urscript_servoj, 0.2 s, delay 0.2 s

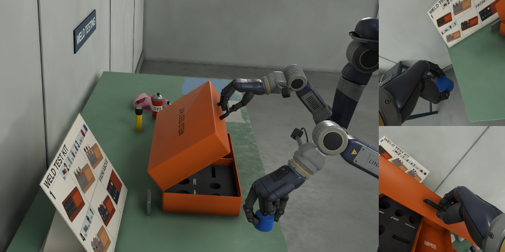R joints 3 14 -21 121 -16 -68 17, 529 -122 270, 54 0 -84, 84 1 54, 3, tips 15 38 124, 22 56 125, 4 56 126, -12 58 121, -27 54 109. L joints 83 59 -72 104 49 -78 20, 475 404 212, 0 0 -100, -98 -18 0, 37, tips 15 -21 124, 24 -72 125, 6 -72 126, -10 -43 56, -22 -42 51. Torso joints 636. Base. Camera 696 1342 837, -3 -92 -40, -100 0 7
servoj([0.0452, 0.2479, -0.3741, 2.1185, -0.2827, -1.1897, 0.3038]) # right
rq_move(247) # right
set_thumb([0.015, 0.038, 0.124]) # right
set_index([0.022, 0.056, 0.125]) # right
set_middle([0.004, 0.056, 0.126]) # right
set_ring([-0.012, 0.058, 0.121]) # right
set_little([-0.027, 0.054, 0.109]) # right
servoj([1.4519, 1.0323, -1.2588, 1.8219, 0.8617, -1.3537, 0.3468]) # left
rq_move(158) # left
set_thumb([0.015, -0.021, 0.124]) # left
set_index([0.024, -0.072, 0.125]) # left
set_middle([0.006, -0.072, 0.126]) # left
set_ring([-0.010, -0.043, 0.056]) # left
set_little([-0.022, -0.042, 0.051]) # left
set_torso([0.636])
set_base([0.000, 0.000, 0.0000])

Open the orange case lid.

servoj([0.0293, 0.4900, -0.3390, 2.0050, -0.1907, -1.3503, 0.2981]) # right
rq_move(255) # right
set_thumb([0.017, 0.056, 0.117]) # right
set_index([0.020, 0.047, 0.121]) # right
set_middle([0.005, 0.049, 0.123]) # right
set_ring([-0.012, 0.055, 0.120]) # right
set_little([-0.025, 0.052, 0.108]) # right
servoj([1.4562, 1.0310, -1.2591, 1.8258, 0.8623, -1.3542, 0.3457]) # left
rq_move(197) # left
set_thumb([0.015, -0.034, 0.122]) # left
set_index([0.023, -0.064, 0.123]) # left
set_middle([0.006, -0.065, 0.124]) # left
set_ring([-0.011, -0.042, 0.056]) # left
set_base([0.000, 0.000, 0.0001])
